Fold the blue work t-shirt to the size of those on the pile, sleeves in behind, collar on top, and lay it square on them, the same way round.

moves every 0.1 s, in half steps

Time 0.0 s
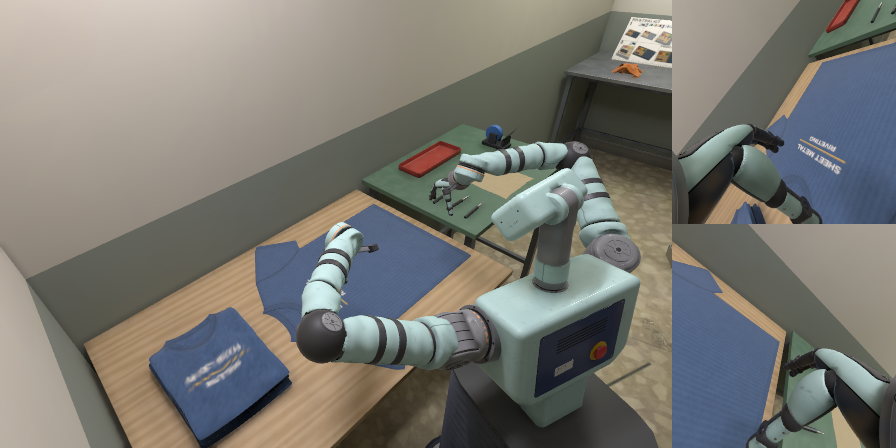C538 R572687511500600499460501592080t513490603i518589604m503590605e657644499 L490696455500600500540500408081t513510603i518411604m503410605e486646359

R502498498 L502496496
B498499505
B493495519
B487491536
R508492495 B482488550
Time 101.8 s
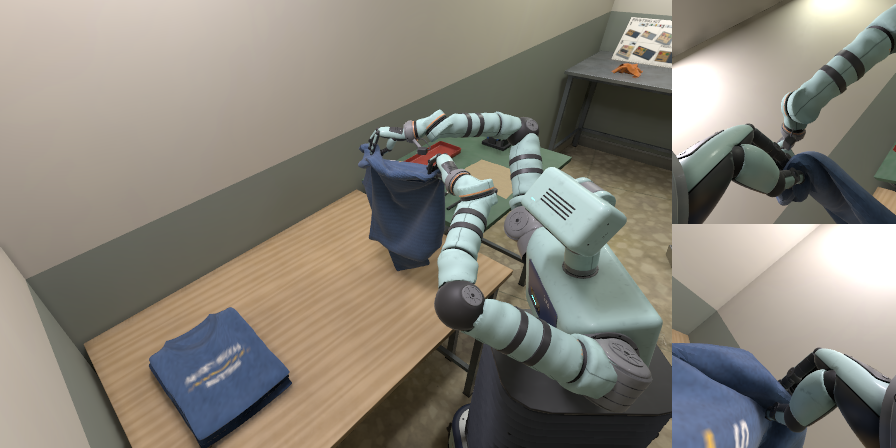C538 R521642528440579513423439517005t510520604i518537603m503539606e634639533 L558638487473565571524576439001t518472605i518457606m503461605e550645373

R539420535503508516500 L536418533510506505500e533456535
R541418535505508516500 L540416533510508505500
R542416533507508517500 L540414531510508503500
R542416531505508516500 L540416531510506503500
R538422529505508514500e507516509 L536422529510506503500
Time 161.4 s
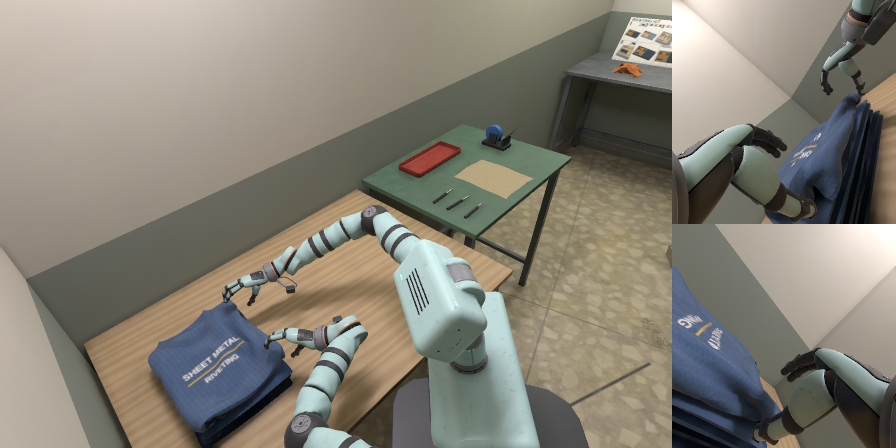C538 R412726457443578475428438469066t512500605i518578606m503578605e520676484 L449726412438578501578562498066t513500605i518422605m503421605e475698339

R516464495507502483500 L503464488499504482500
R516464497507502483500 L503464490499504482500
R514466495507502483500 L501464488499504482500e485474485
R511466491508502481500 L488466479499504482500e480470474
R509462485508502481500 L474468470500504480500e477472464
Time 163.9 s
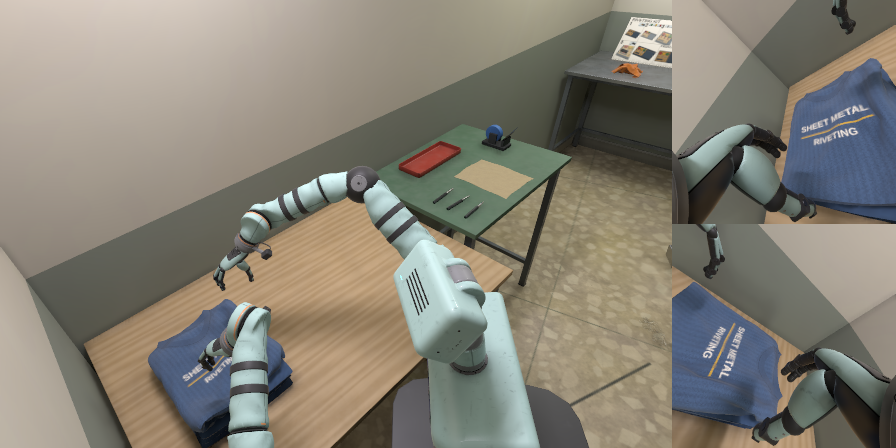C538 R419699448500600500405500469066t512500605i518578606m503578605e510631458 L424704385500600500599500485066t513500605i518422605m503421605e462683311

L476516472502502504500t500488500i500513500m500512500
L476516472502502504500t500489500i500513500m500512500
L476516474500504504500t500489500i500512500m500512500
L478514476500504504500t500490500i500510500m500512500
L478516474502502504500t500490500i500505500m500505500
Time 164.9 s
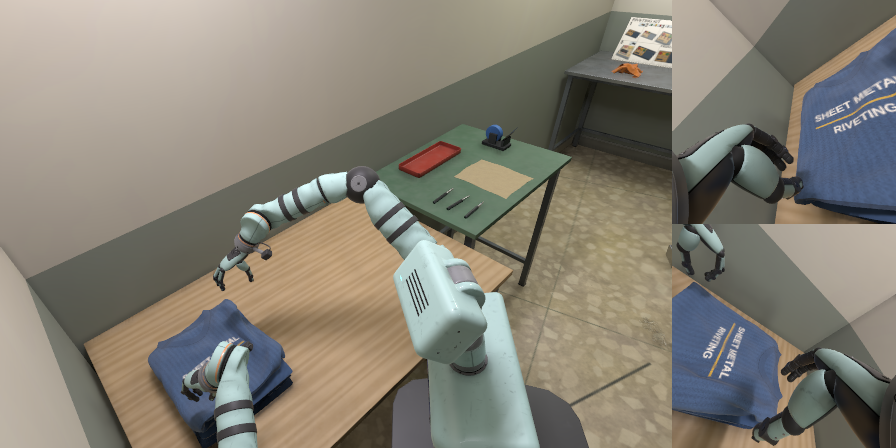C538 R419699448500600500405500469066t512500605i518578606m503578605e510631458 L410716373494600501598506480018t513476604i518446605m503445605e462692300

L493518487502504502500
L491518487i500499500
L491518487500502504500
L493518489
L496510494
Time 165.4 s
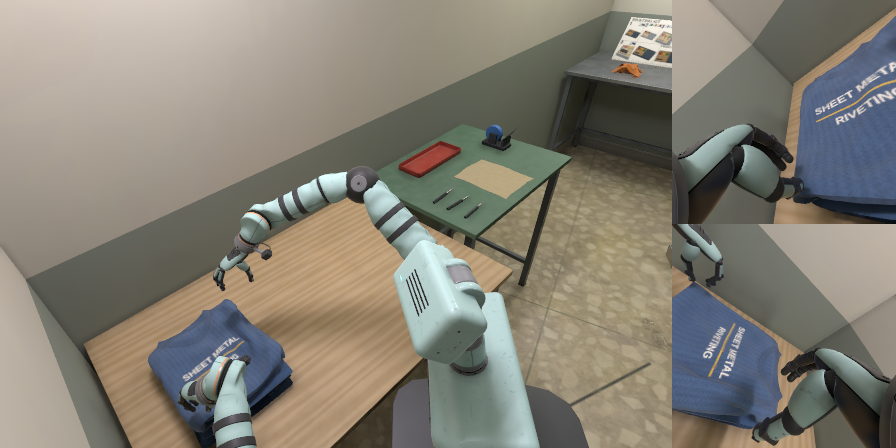C538 R419699448500600500405500469066t512500605i518578606m503578605e510631458 L407722370491600501597509478021t513477605i518444605m503444605e463696297

L500500496
hold
hold
L502498498
L502502498
L500506498502500500500
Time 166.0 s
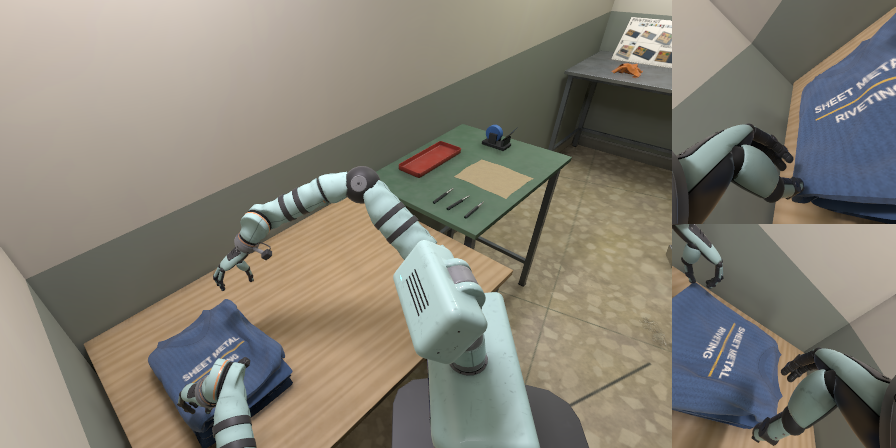C538 R419699448500600500405500469066t512500605i518578606m503578605e510631458 L407723370491600502597509478021t513477605i518444605m503444605e463696297

L500508498
L500508498
L500508498
L500506500
L500506500
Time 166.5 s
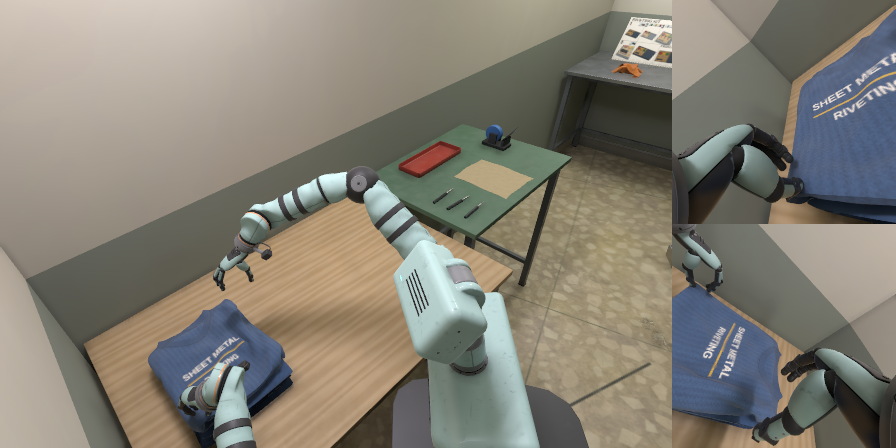C538 R419699448500600500405500469066t512500605i518578606m503578605e510631458 L406726370491600502597509478021t513477605i518444605m503444605e464698297

L500508498
L500508498
L500508498
L502508496
L502508496
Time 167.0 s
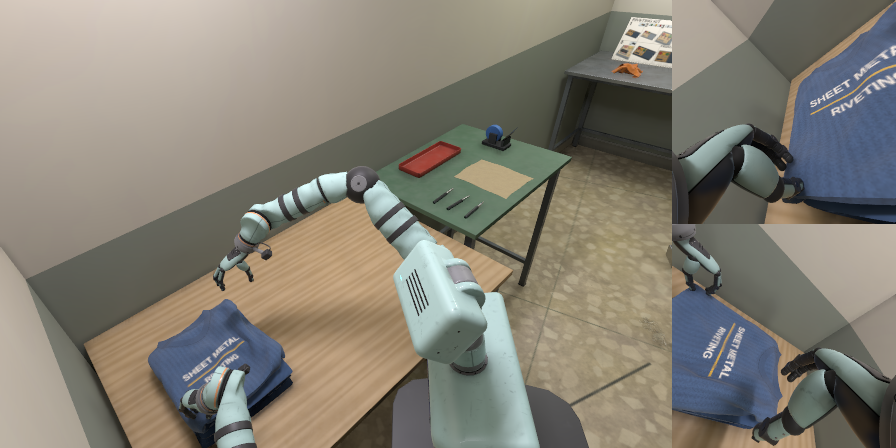C538 R419699448500600500405500469066t512500605i518578606m503578605e510631458 L406729370491600502597509478021t513477605i518444605m503444605e464699297

L502508498
L502508498
L500508498
L500508498
L502506498
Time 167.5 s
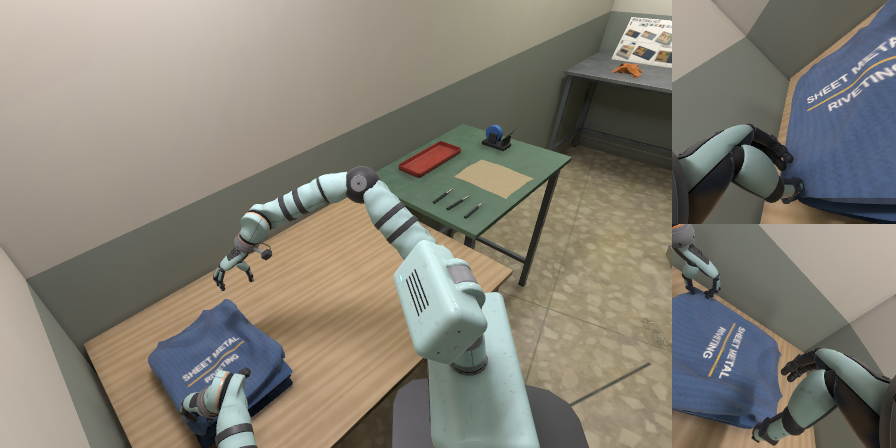C538 R419699448500600500405500469066t512500605i518578606m503578605e510631458 L406732370491600502597509478021t513478605i518444605m503444605e465701297

L502506498
L502508496
L500508496
L500508498
L502508498t500499500
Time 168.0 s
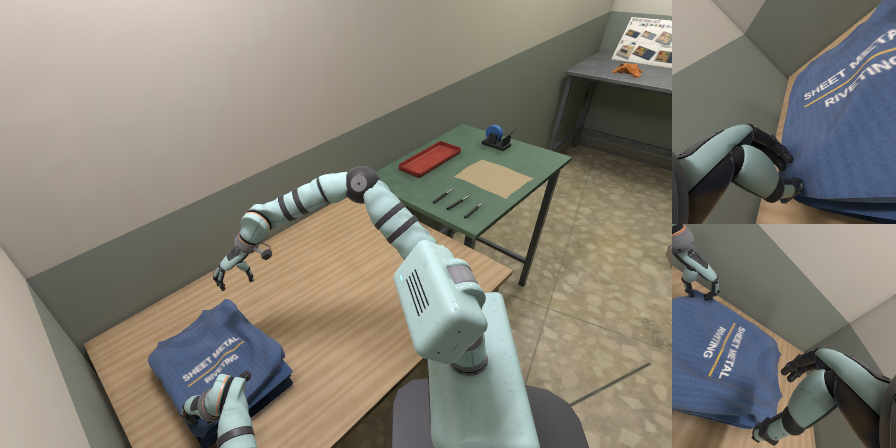C538 R419699448500600500405500469066t512500605i518578606m503578605e510631458 L405735370491600502597509478021t513477605i518444605m503444605e465702297

L502508496
L500510496t500499499
L500510498
L502498498
hold
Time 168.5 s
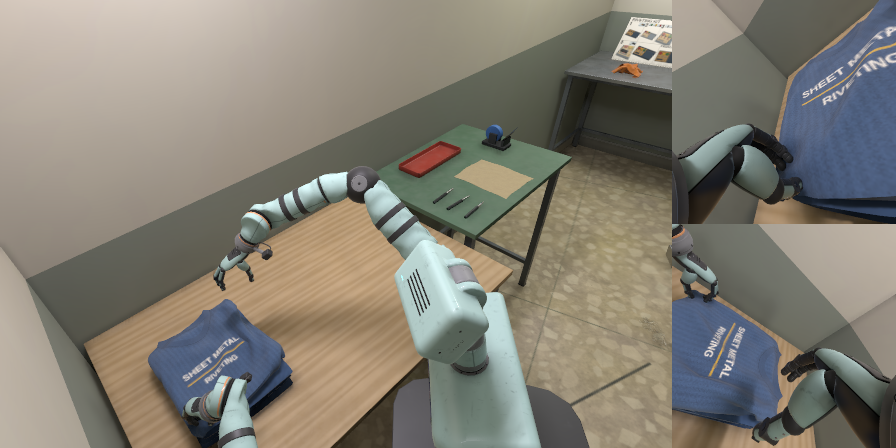C538 R419699448500600500405500469066t512500605i518578606m503578605e510631458 L406736370491600502597509478020t513477604i518444605m503444605e465703297

hold
L500498498t500500501
hold
Lm501500500
hold
L500492498
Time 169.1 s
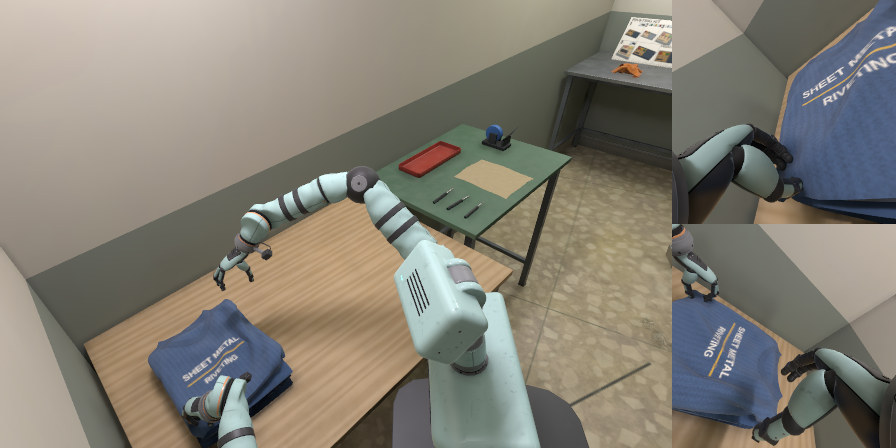C538 R419699448500600500405500469066t512500605i518578606m503578605e510631458 L405736370491600502597509478020t512477605i518444605m504444605e465703297

L500482496i499500501
L502474496
L502472498m499500500
L502470498i501500500
L504470498500502498500i501500499
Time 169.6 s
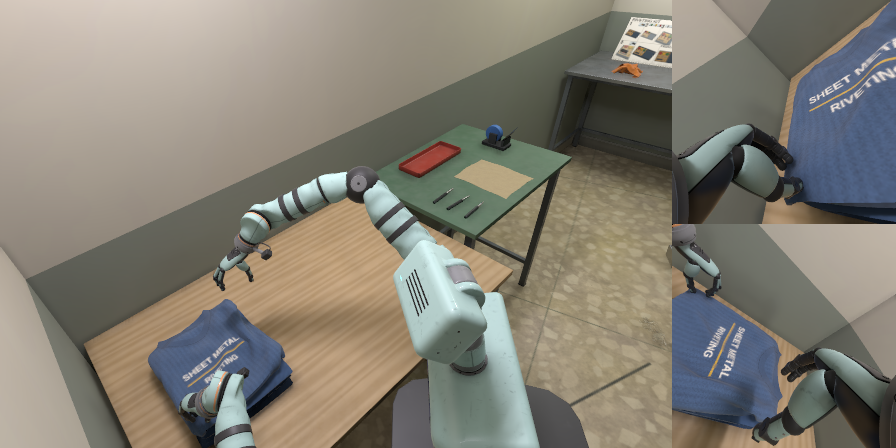C538 R419699448500600500405500469066t512500605i518578606m503578605e510631458 L405731370491600502597509478020t512477605i517444606m504444605e464700297

L502472498
L502472498500500500500
L508470501500498500500
L518466501500498498500
L524462504500498498500
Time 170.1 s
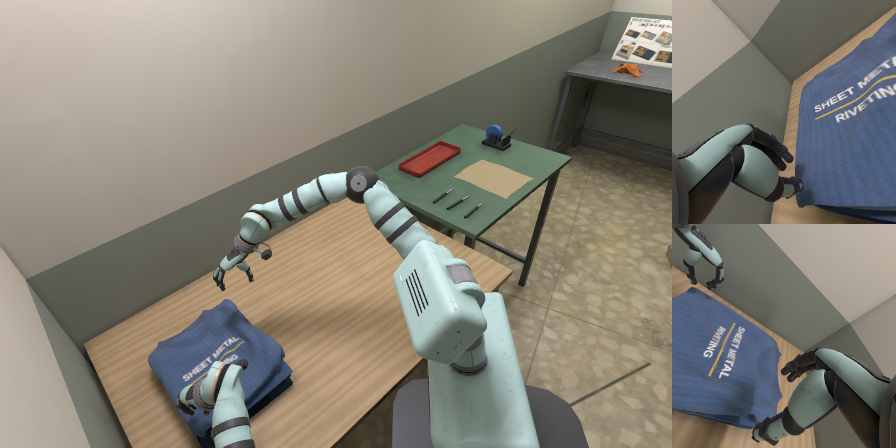C538 R419699448500600500405500469066t512500605i518578606m503578605e510631458 L407723370492600502597508478020t512477605i518444605m503444605e463697297

L526462504498496498500
L526464504498496496500
L526462504500498496500
L518472501500498498500
L508486499
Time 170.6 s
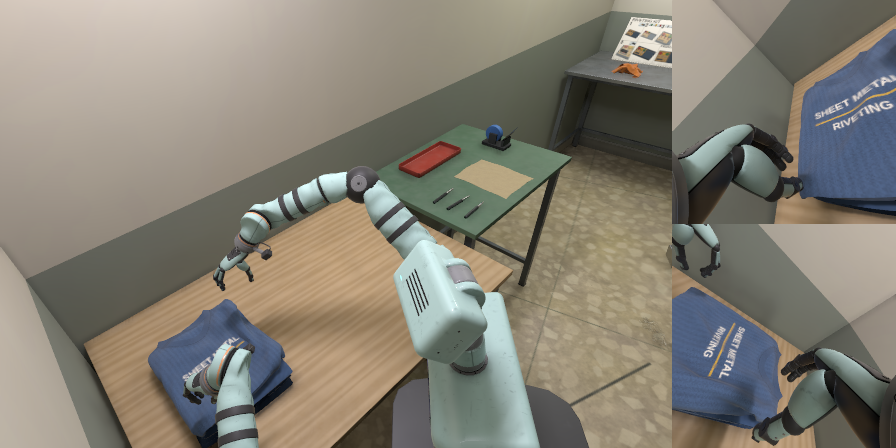C538 R419699448500600500405500469066t512500605i518578606m503578605e510631458 L413714371495600502598505480020t512477605i518444605m503444605e462693298

hold
hold
Rt500498500i500502500m500502500 L504496498
R508496501t500493500i500507500m500507500 L508494497t500506500i500495500m500494500
R514494503t500490499i500507500m500511500 L512492495t500512500i500489500m500489500
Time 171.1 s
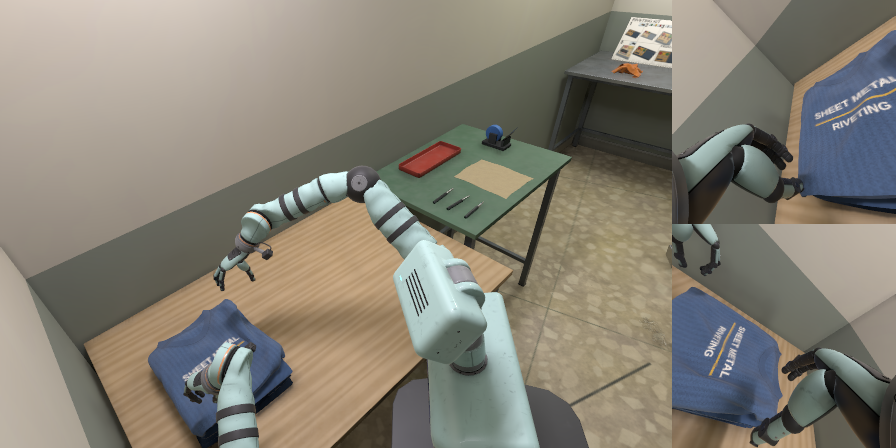C538 R419699448500600500405500469072t512497605i518582606m503581606e510630459 L414713371495600501598505481022t512478605i518443605m503443605e462692298

R516494505i500507499 L517490493t500516500i500484500m500485500
R518494505 L519488493500498500500t500518500i500483500m500483500
R518492505 L519488493t500518500i500483500m500482500
R520494506 L521486494t500518498i500486500m500482500
R521494508 L523486494500500502500i500491500
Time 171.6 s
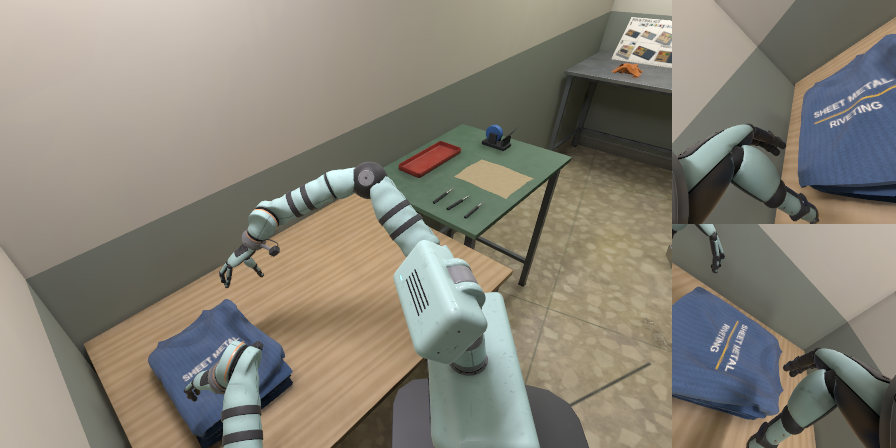C538 R423698450500600500405500469080t512490603i518587605m503589605e515630462 L418711370495600501598506481075t512504605i518417606m503417606e462691296

R521492508 L525484492500498502500i500494498
R523492508 L525484492
R523494510 L525484492
R525494510 L527484492500498500500
R525492510 L527484492
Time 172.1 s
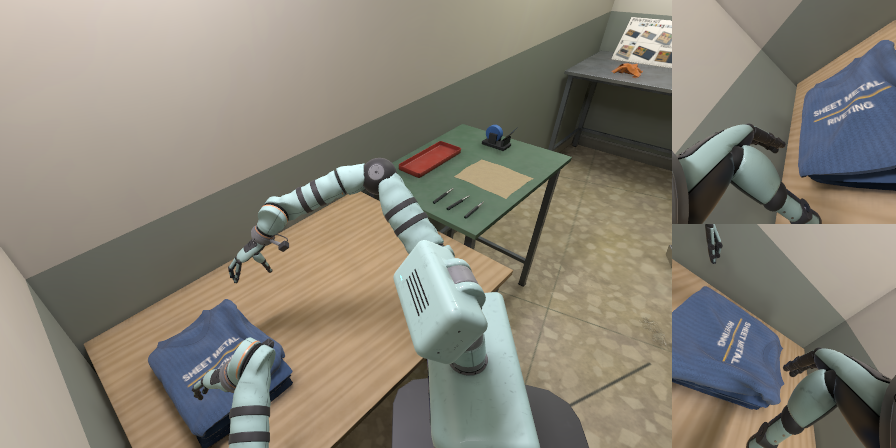C538 R430697454500600500405500469080t512490603i518587605m503589605e521630466 L425707368493600501598507483081t512510603i518414605m503411606e462689294

R525492510 L527484492
R525492510 L527482492500500502500
R525492510 L527482490500498502500
R525492510 L527484490
R525492510 L527484492
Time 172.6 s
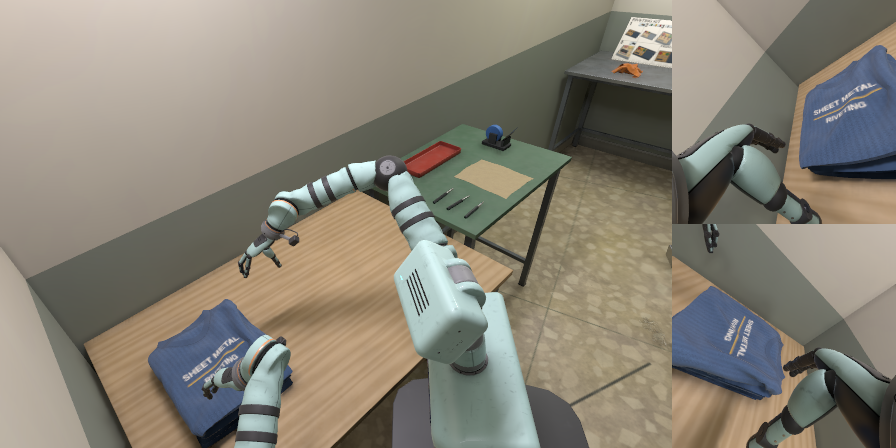C538 R436696457500600500405500469080t512490603i518587605m503589605e528632471 L432703367492600501598508484081t512510603i518414605m503411606e462685291

R525492510 L527482492500498500500
R525494510500500500500 L527482490
R523492510 L525484492
R523492508 L525486492500500502500
R521494508 L523486492
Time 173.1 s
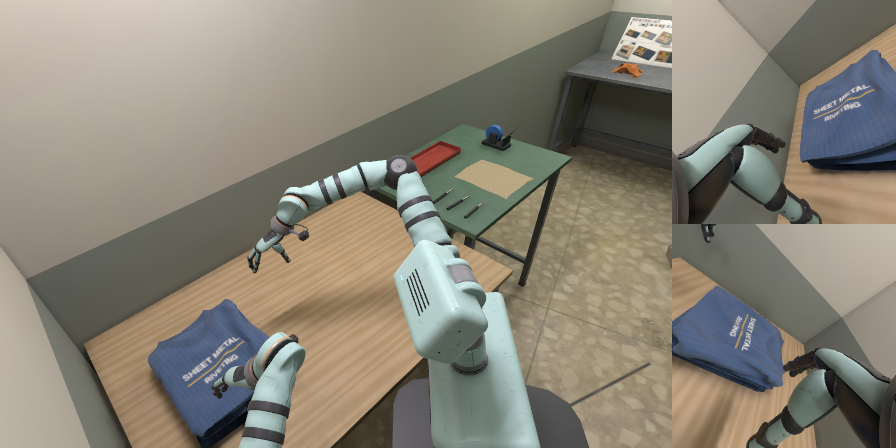C538 R442695461500600500405500469080t512490603i518587605m503589605e535634476 L439700365491600501598510485081t512510603i518414605m503411606e462680289

R521494508 L523486492500498500500
R522494506 L521486492
R518492505e513518513 L519486493
R516492505 L519488493500500500500
R516494505 L517490493
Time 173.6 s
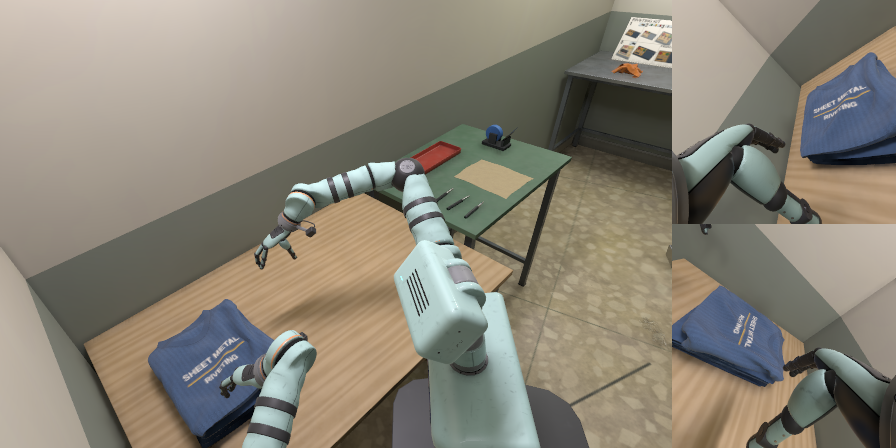C538 R447694463500600500405500469080t512490603i518587605m503590605e540639480 L444697363490600501598510486081t512510603i518414605m503411606e462674288

R514494503 L514488495
R510496501e502510506 L508492497500498500500
hold
hold
hold
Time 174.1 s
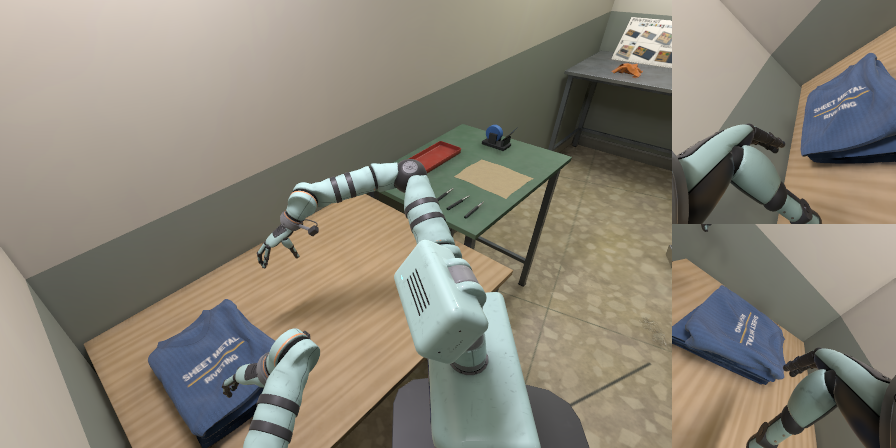C538 R448694464500600500405500469080t512490603i518587605m503590605e542640481 L445696363490600501599510487081t512510603i518414605m503411606e462672288

L502496496
hold
hold
hold
hold
hold
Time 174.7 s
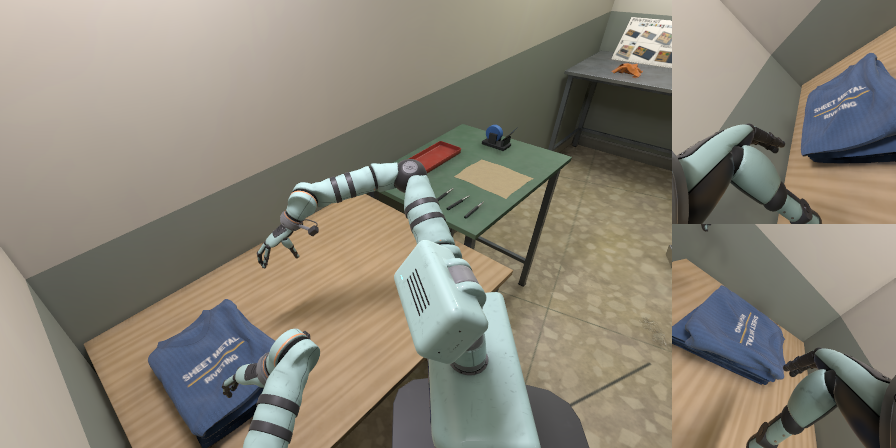C538 R448694464500600500405500469080t512490603i518587605m503590605e542640481 L445696363490600501599510487081t512510603i518413605m503411606e462672287

hold
hold
hold
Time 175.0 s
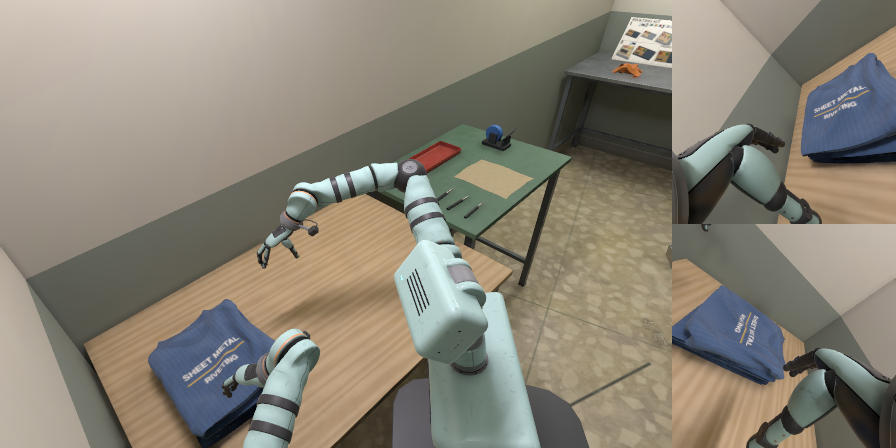C538 R448694464500600500405500469080t512490603i518587605m503590605e542640481 L445696363490600501599510487081t512510603i518413605m503411606e462672287

hold
hold
hold
hold
hold
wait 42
done
